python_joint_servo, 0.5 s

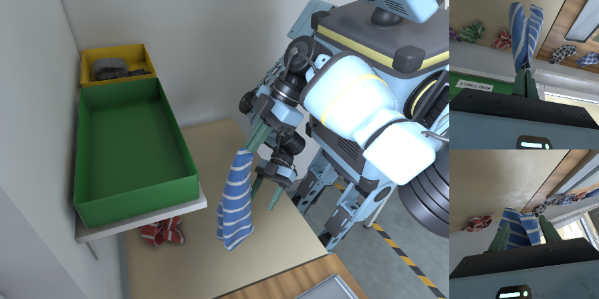R joints 45 17 -80 117 -8 -69 68, 372 85 911, 68 48 -55, -47 86 18, 59. L joints 109 34 -78 122 74 -99 85, 440 115 1172, 50 0 -87, 0 100 0, 2. Torso joints 502. Base. Camera 669 521 1553, -29 -71 -65, -93 36 1
right.servo_j([0.784, 0.292, -1.394, 2.046, -0.146, -1.207, 1.188])
right.gripper.move(0.059)
left.servo_j([1.910, 0.600, -1.365, 2.130, 1.298, -1.723, 1.477])
left.gripper.move(0.002)
torso.move(0.502)
base.move(0.000, 0.000, 0.000)

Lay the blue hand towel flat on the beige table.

right.servo_j([0.804, 0.255, -1.464, 1.971, -0.278, -1.156, 1.123])
left.servo_j([1.910, 0.600, -1.365, 2.130, 1.298, -1.723, 1.478])
